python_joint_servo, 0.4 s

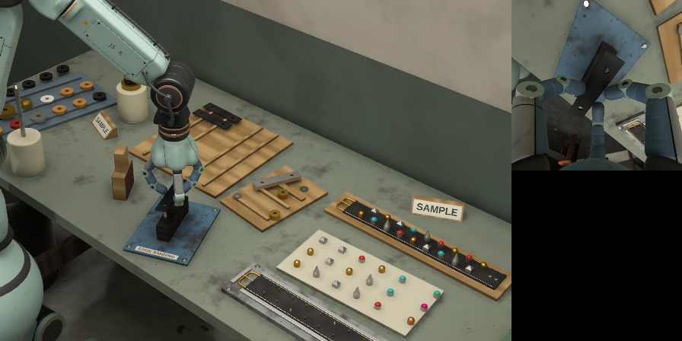R joints 51 4 122 12 48 12, 228 -282 92, -1 1 -100, 34 -94 -1, 25, tips 0 -25 133, 14 11 130, -15 11 131. Torso joints 147. Base. Camera -756 -1236 1133, 65 49 -58, 62 -78 2
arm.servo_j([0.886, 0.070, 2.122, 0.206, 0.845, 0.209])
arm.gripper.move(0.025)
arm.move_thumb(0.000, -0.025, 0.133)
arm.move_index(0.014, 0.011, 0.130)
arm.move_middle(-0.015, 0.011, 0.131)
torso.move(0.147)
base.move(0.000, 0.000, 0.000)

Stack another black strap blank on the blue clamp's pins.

arm.servo_j([0.879, 0.090, 2.134, 0.211, 0.813, 0.208])
arm.gripper.move(0.011)
arm.move_thumb(0.000, -0.020, 0.130)
arm.move_index(0.013, 0.008, 0.129)
arm.move_middle(-0.014, 0.008, 0.129)
